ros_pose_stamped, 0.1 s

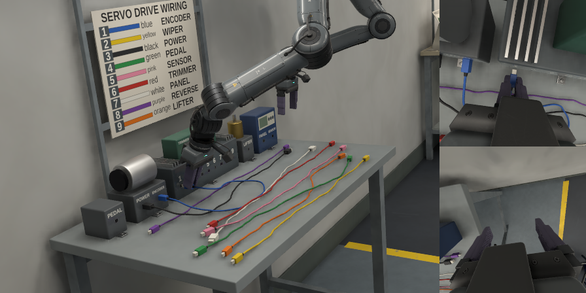R 221 -238 907, 9 -2 -100, -29 -96 -1, 94. L 381 515 873, 40 -14 -91, -32 -95 0, 13. Base. Camera -197 2014 1411, 29 -92 -27, -96 -27 -11
right_pose: {position: {x: 0.2214, y: -0.2383, z: 0.9072}, orientation: {x: 0.988, y: -0.149, z: 0.048, w: 0.002}}
right_gripper: {position: 0.0940}
left_pose: {position: {x: 0.3811, y: 0.5154, z: 0.8733}, orientation: {x: 0.963, y: -0.160, z: 0.213, w: 0.036}}
left_gripper: {position: 0.0127}
base: {forward: 0.0000, left: 0.0000, turn_left: 0.000}

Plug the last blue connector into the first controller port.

right_pose: {position: {x: 0.2212, y: -0.2384, z: 0.9072}, orientation: {x: 0.988, y: -0.149, z: 0.047, w: 0.002}}
left_pose: {position: {x: 0.3878, y: 0.5136, z: 0.8726}, orientation: {x: 0.963, y: -0.161, z: 0.213, w: 0.036}}
left_gripper: {position: 0.0000}
base: {forward: 0.0001, left: 0.0000, turn_left: 0.000}
